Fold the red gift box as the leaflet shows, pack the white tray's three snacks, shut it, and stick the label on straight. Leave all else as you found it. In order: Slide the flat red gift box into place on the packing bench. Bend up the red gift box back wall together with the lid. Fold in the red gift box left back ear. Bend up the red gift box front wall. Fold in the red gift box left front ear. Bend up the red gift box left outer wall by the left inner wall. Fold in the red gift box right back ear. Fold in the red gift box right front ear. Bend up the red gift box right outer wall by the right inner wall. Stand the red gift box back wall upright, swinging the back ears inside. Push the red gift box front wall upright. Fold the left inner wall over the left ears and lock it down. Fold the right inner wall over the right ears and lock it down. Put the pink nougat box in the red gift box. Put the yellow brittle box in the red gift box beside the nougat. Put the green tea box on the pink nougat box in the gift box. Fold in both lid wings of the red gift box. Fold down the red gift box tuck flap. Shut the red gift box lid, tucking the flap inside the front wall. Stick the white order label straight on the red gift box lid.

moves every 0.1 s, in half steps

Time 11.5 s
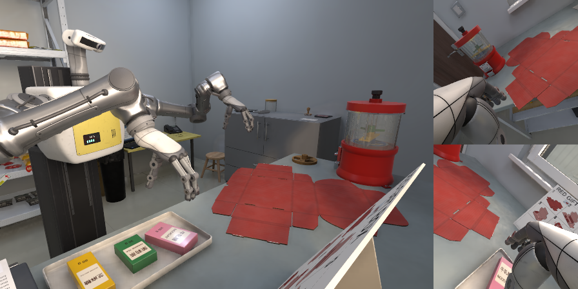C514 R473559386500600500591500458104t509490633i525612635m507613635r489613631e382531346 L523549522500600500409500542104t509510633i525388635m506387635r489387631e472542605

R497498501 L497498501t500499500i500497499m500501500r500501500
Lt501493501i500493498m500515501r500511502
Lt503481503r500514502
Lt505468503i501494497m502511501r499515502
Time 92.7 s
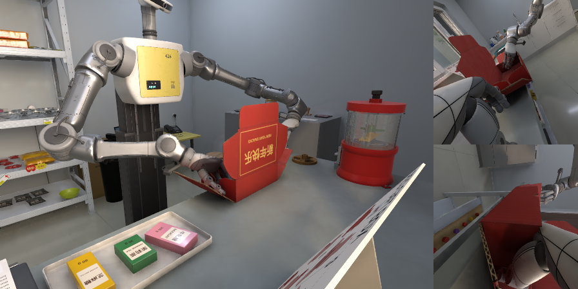C514 R507583432556563446569500572000t516538635i523552635m506553633r489552630e376544439 L574572512487597479552525582061t512488634i524411635m507410635r489410631e557508616

Rt503524491
Rt503524491
Rt503524491
Rt503524491
Rt503524491 L499500497
Rt503524491 L500500496
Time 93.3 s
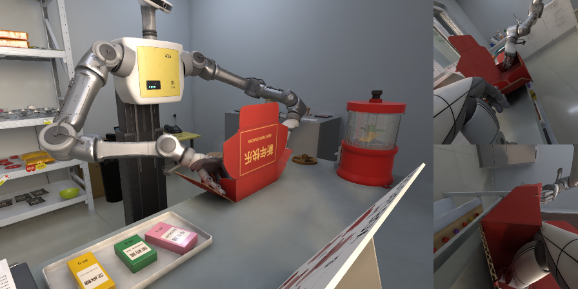C514 R507583432556563446569500572000t516538635i523552635m506553633r489552630e376544439 L574572512487597479552524582061t512488634i524411635m507410635r489410631e557507616

Rt503524491
Rt503524491
Rt503524491
Rt503524491
Rt503524491 L487490487499502502500
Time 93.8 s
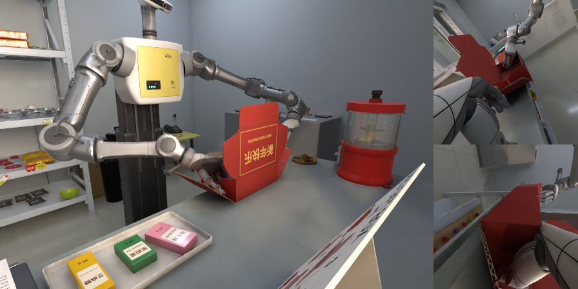C514 R507583432556563446569500572000t516538635i523552635m506553633r489552630e376544439 L574572512487597479552524582061t512488634i524411635m507410635r489410631e557508615

Rt503524491 L472478469494504506500e504500486
Rt503524491 L460470454491508506500e505504477
Rt503524491 L456470449490510505500e505508473
Rt503524491 L454474446491512506500
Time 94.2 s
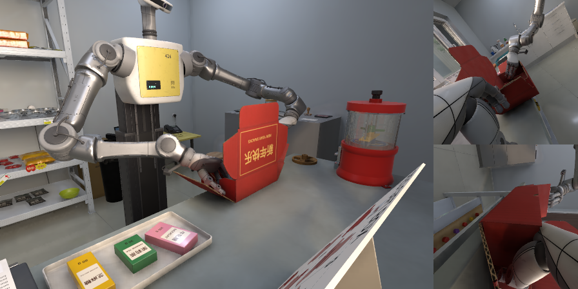C514 R507583432556563446569500572000t516538635i523552635m506553633r489552630e376544439 L567566504482595475555531578061t512488634i524411635m507410635r489410631e558508611

Rt503524491 L454480446491514506500
Rt503524491 L452486445491514506500
Rt503524491 L452494445491512506500
Rt503524491 L454502446490510508500
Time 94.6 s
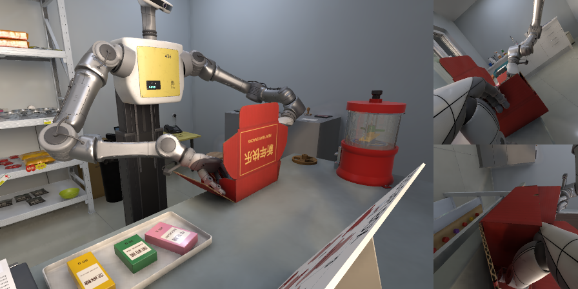C514 R507583432556563446569500572000t516538635i523552635m506553633r489552630e376544439 L555563491474592470561539569061t512488634i524411635m507410635r489410631e558513603

Rt503524491 L457508448485508509500m500501501
Rt503524491 L459514451482504510500e483538466
Rt503524491 L461516453481502507500
Rt503524491 L463518454485498502500m500499500
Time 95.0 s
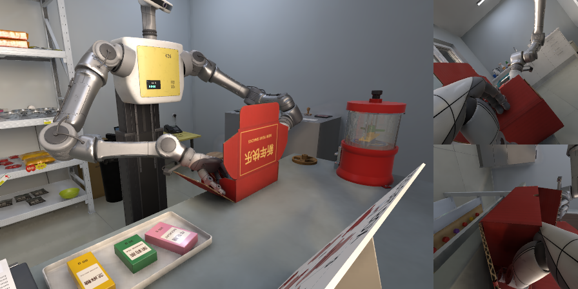C514 R507583432556563446569500572000t516538635i523552635m506553633r489552630e376544439 L547565481468586460560551561058t512488634i525415635m507412636r489410631e555520595

Rt503524491 L462520451488494497500i500495500
Rt503524491 L470522458496492488500i500494500
Rt503524491 L478526467506492475500i501495500
Rt503524491 L489524477513492468500i501497500
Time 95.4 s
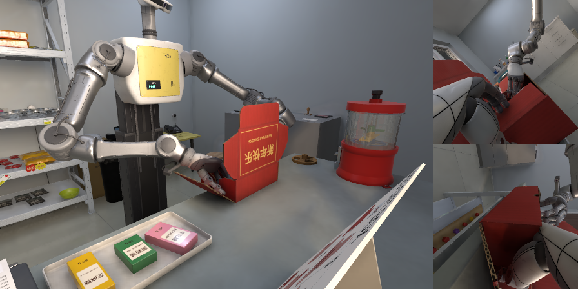C514 R507583432556563446569500572000t516538635i523552635m506553633r489552630e376544439 L542569474476587457562547563061t512488634i525409635m507411635r489410631e553524592

Rt503524491 L494524482514494466500i500501500m500499500e523464486
Rt503524491 L498524487515494465500
Rt503524491 L502524489515494465500
Rt503524491 L504524493512496465500i500502501
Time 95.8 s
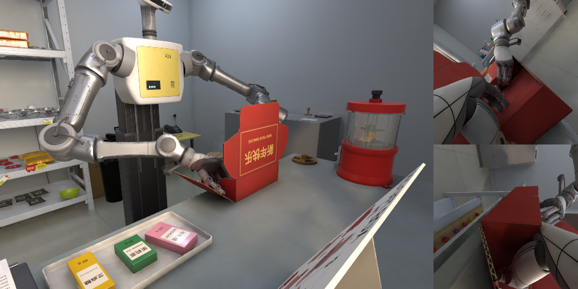C514 R507583432556563446569500572000t516538635i523552635m506553633r489552630e376544439 L543575471501594466568524569062t512488634i525409635m507410635r489410631e557517589

Rt503524491 L508524495512498465500i500503501
Rt503524491 L513522501510498469500
Rt503524491 L518516509506498475500
Rt503524491 L521512515503498483500i499503500
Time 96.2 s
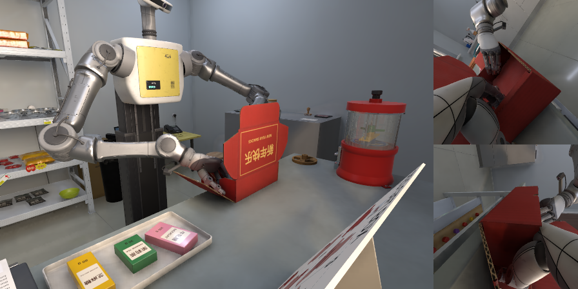C514 R507583432556563446569500572000t516538635i523552635m506553633r489552630e376544439 L547579472523594473570504571062t512488634i525409636m507410635r489410631e557517587

Rt503524491 L522508518503500488500
Rt503524491 L517506515i499504499
Rt503524491 Li500505499
Rt503524491 Li500505499
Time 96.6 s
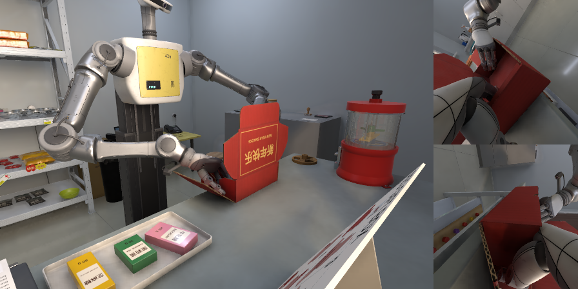C514 R507583432556563446569500572000t516538635i523552635m506553633r489552630e376544439 L550580475526593474570500571062t512488634i525410635m507410635r489410631e557517590

Rt503524491
Rt503524491
Rt503524491 Lt500498500i500500501r500502500
Rt503524491 Lt503482501m500509501r499510500
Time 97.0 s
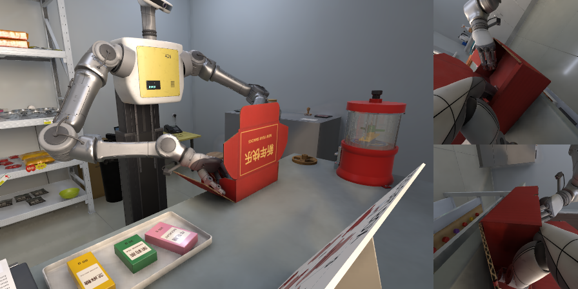C514 R507583432556563446569500572000t516538635i523552635m506553633r489552630e376544439 L550580475526593474570500571061t513487634i525409636m507410635r489411631e557517590

Rt503524491 Lm501507502r498509501
Rt503524491 Lt505470495i500500499m500501500r499509501
Rt503524491 Lt506469491i500512500m500508499r499509500
Rt503524491 Lt506470489i504507502m499511499r500511499
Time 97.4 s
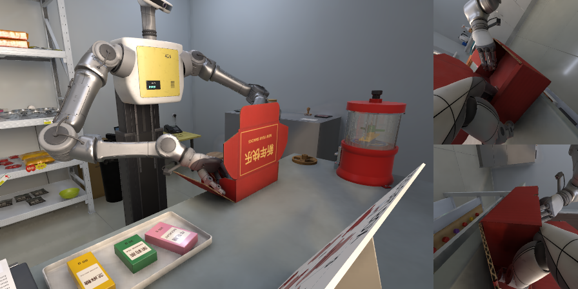C514 R507583432556563446569500572000t516538635i523552635m506553633r489552630e376544439 L550580475526593474570500571018t519451628i525416636m507417636r487420633e557517590

Rt503524491 Lt505475489i504507502
Rt503524491 Lt505477487i502508501r500507499
Rt503524491 Lt506475482i499511499m500504499
Rt503524491 Li498511499m500505499r500506499
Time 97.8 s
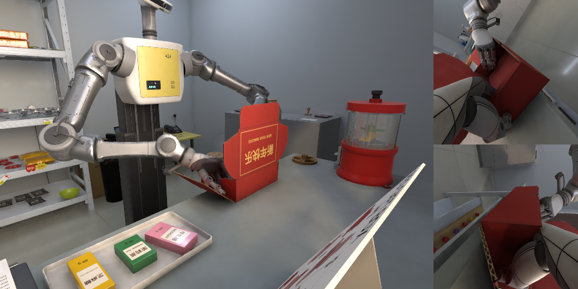C514 R507583432556563446569500572000t516538635i523552635m506553633r489552630e376544439 L550580475526593474570500571004t520442626i528422638m507422637r487422633e557517590

Rt503524491 L496498495i498513498m500506499r500507499
Rt503524491 Lr500508498
Rt503524491
Rt503524491 Lm500506498
Rt503524491 L495500497494498494500t504483488i498510498
Rt503524491 L493504500484498483500r500507499
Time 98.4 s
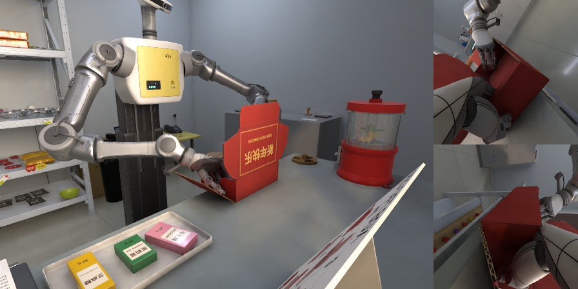C514 R507583432556563446569500572000t516538635i523552635m506553633r489552630e376544439 L550580475527592472571500571004t520443626i528423638m507422636r487423633e557517591

Rt503524491 L490506501479498477500
Rt503524491 L490506501475498475500
Rt503524491 L490510501475498475500
Rt503524491 L489516503476500474500t503485491i498509499
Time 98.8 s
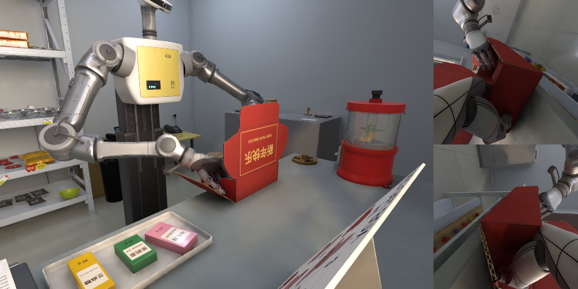C514 R507583432556563446569500572000t516538635i523552635m506553633r489552630e376544439 L550580475540582460570501571004t520443626i528423637m507423636r487423633e551527598

Rt503524491 L490520501476500474500
Rt503524491 L492524502475498475500
Rt503524491 L492524502483498482500
Rt503524491 L494526501491500488500
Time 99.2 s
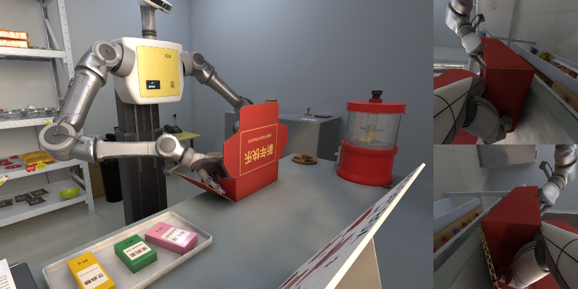C514 R506583432557563446569500572000t516538635i523552635m506553633r489552630e376544439 L550580475551569449570502572004t520445627i528425638m507424636r487424633e542536604

Rt503524491
Rt503524491
Rt503524491
Rt503524491 L497528501491500485500
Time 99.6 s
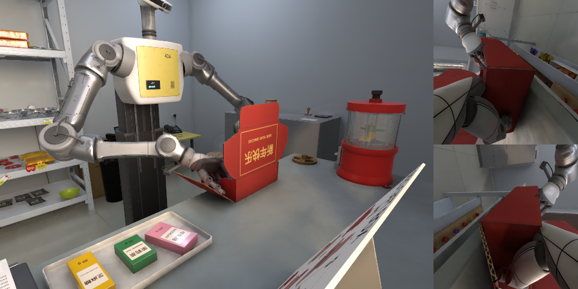C514 R506583432556563446569500572000t516538635i523552635m506553633r489552630e376544439 L550581475551570449570502572004t520445627i528425638m507424636r487424633e543536603

Rt503524491 L498532499489500484500
Rt503524491 L499534497489502484500
Rt503524491
Rt503524491
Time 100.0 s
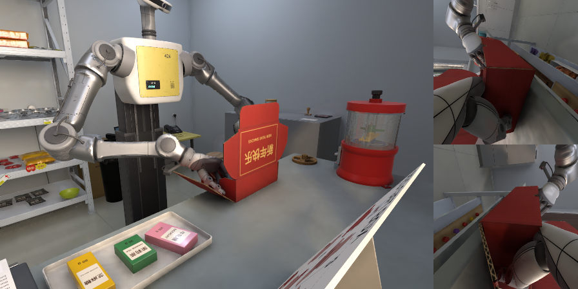C514 R506583432556563446569500572000t516538635i523552635m506553633r489552630e376544439 L550581475550569449570502572004t520445627i528425638m507424636r487424633e543536603

Rt503524491 L498534499490500482500
Rt503524491
Rt503524491
Rt503523492
R494526499t501511497i500495498m500499500 L498528499491500485500i498508498
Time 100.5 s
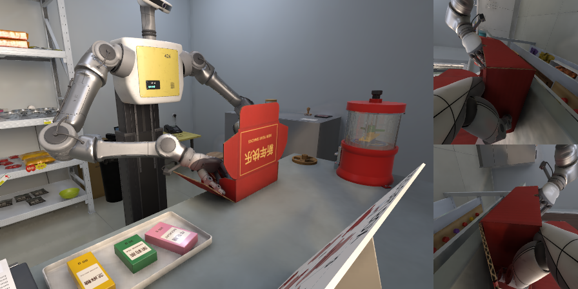C514 R506583432556563446569500572000t516538635i523552635m506553633r489552630e376544439 L550581475551569449570502572004t520445627i528425638m507424636r487424633e543536603

R495522497498502499500t500499500i500501500m500501500 L498522499493500489500i498509498
R495516497500502500500r500501500 L498514499494500491500
R495512497 L498508499495500492500
R497506498499500502500t500500499i500501500m500502500r500502500 L498504499497500493500
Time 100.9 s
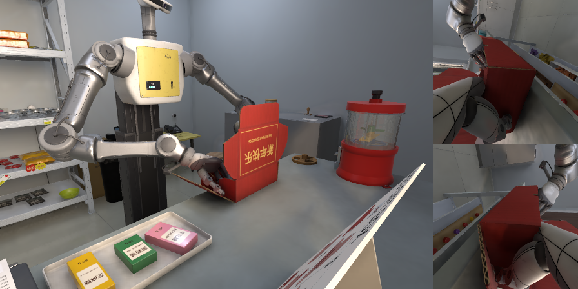C514 R506583432556564447570499572001t516536635i523553635m506554633r489553630e376544439 L550581475550571450570502572004t520445627i527425638m507424636r487424633e544535603

R497502498501502503500t500499499i500502500m500502500r500503500
R497500498t499496499i500509501m500506500r500507500
Rt499493499i500511499m500510501r500509500
R500480500502500501500t498489500i501519500m500513502r500509500
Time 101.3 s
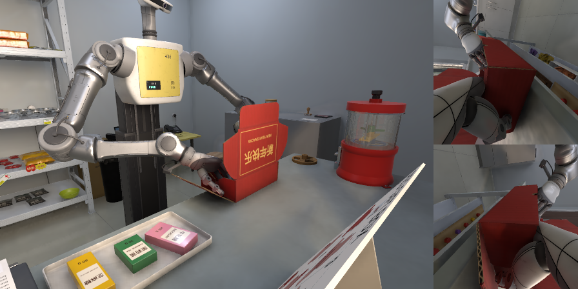C514 R506583432554565446570500571009t516534634i523560635m506560633r489559630e376544439 L550580475550570450570502572004t520445627i527425638m507424636r487424633e544535604

R504452500507500507500t498486500i502520499m501514502r500510501
R509420496516500517500t498489500i501514501m501513501r500511501
R509400494525500525500t499492500i501509501m501512501r500512501
R497392486532500529500t499493500i500507501m500511500r500512501
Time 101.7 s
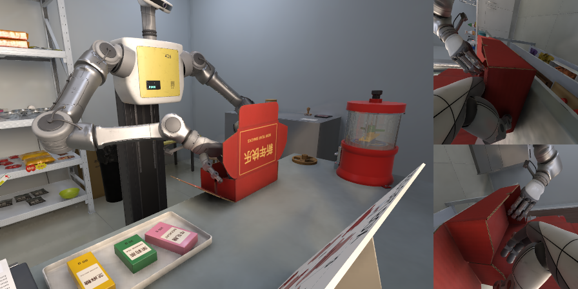C514 R507568431547575454570500571042t514520634i524579635m507577635r489573631e381531427 L550580475550570449570502572004t520445627i528425638m507424636r487424633e543535604

R480400478535502531500t499492500i500509500m500511500r500513501e526376424
R454420464539504529500t499493500i500508500m500509500r500513500e494390445
R424448448541508525500t499496500e458404462
R402468435541512521500t500499500
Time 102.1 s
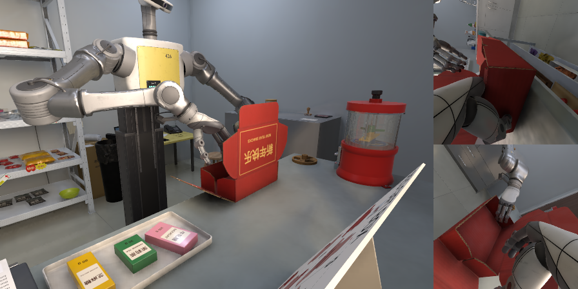C514 R497553425529592475573496568061t512512634i525589635m507589635r489589631e379508414 L550580475550570449570502572004t520445627i528425638m507424636r487424633e543535604

R395478430541514521500
R397490427539512517500
R403502421535510512500
R416528427529510506500
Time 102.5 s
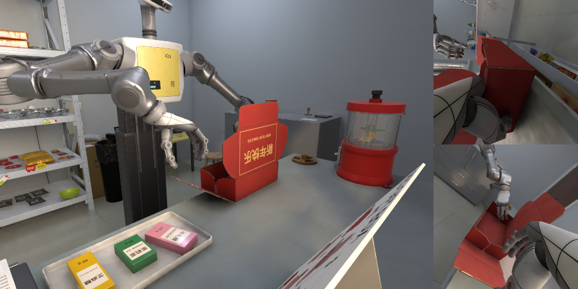C514 R476551411517599499579487560061t512512634i525589635m507589635r489590631e364496413 L549580475550570449570502572004t520445627i528425638m507424636r487424633e543535604

R434560440525508501500
R462580467520504498500
R489582491513502494500
R502562504
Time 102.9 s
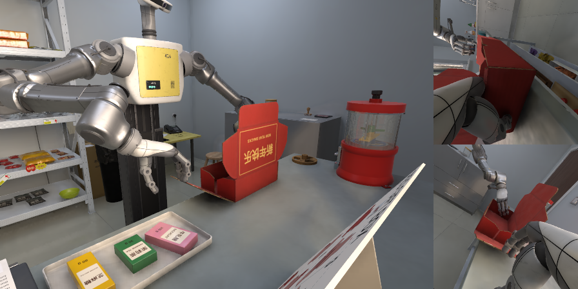C514 R467563403518598512581478554061t512512634i525589635m507589635r489590631e362505417 L549580475550570449570501572004t520445627i527425638m507424636r487424633e543535604

R503528507
R501504503498500499500
hold
hold
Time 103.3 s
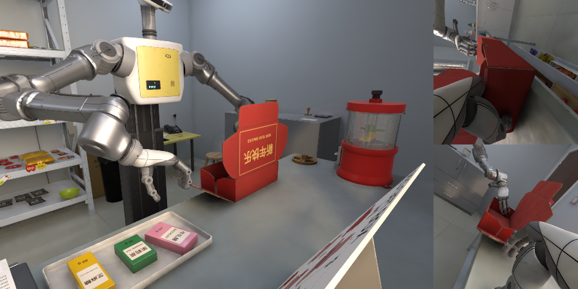C514 R467569404520597514581476554061t512512634i525589635m507589635r489590631e362507417 L549580475550570449570502572004t520445627i527425638m507424636r487424633e543535604

hold
L498502499498500499500t502490494i499505499m500502499r500503499
L498498499500500500500
Lm500503499r500504499
Li499506499
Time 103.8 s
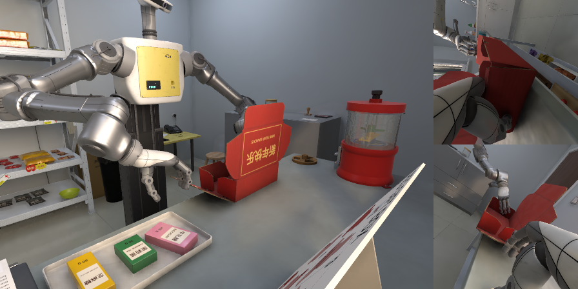C514 R468569404520597513581476554061t512512634i525589635m507589635r489590631e362507417 L549580475550571450570501571005t520445627i528424638m507423636r487424633e544535603

hold
L499498502t501494497i499504499r500502500
hold
hold
hold
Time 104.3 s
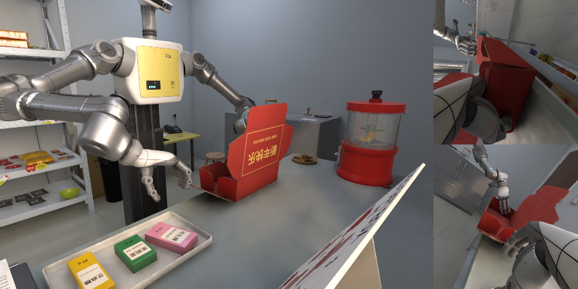C514 R467569404520597513581476554061t512512634i525589635m507589635r489590631e362507417 L549580475550570450570502571005t520446627i527424637m507424636r487424633e544535604

L501500503500500500500
Lt501496498i500503500
hold
L501498503
Li499503499
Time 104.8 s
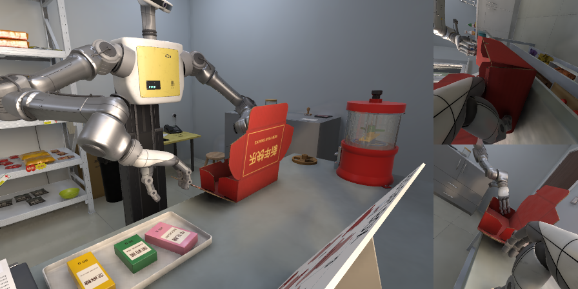C514 R467569404520597513581476554061t512512634i525589635m507589635r489590631e362507417 L549580475550571450570501571006t520446627i528424638m507424636r487424633e544535604

hold
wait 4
L499500502498500499500
L498506503496500495500r500502500
L499514506494500491500
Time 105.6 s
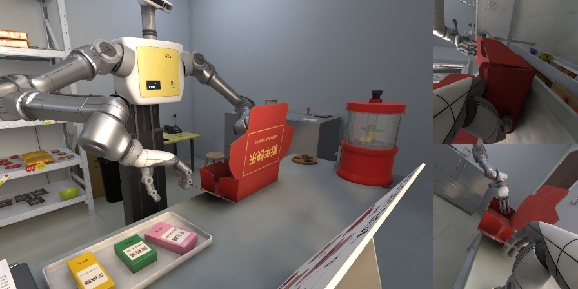C514 R467569404520597513581476554061t512512634i525589635m507589635r489590631e362507417 L549580475551569449570501571006t520446627i527425637m507424636r487424633e543535604

L499520506494500491500
L499526506495500490500
L500528507495500490500
hold
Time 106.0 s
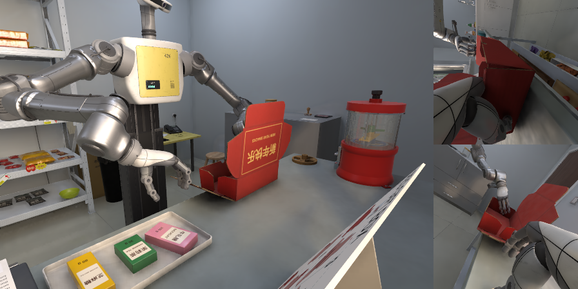C514 R467569404520597513581476554061t512512634i525589635m507589635r489590631e362507417 L549580475552567447570502572006t520447627i527425637m507424636r487424633e541537605

hold
hold
hold
hold
